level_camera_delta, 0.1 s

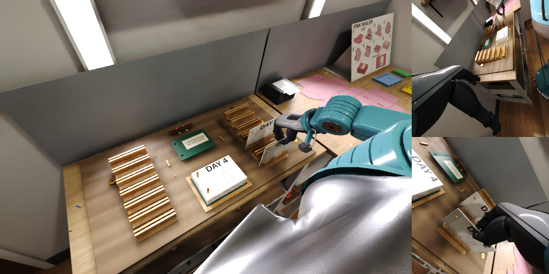R 255 468 412, 15 98 9, -51 0 86, 0, tips 16 42 123, 22 55 125, 4 54 124. L -448 335 -78, 0 100 0, -31 0 -95, 96, tips 15 12 123, 21 -106 124, 4 -106 125. Base. Head -42 48. Camera 1390, 0 74 67, 100 0 0

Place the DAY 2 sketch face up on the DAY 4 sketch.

R496472501497501498501t501518492i499492496m501491495 L500500500
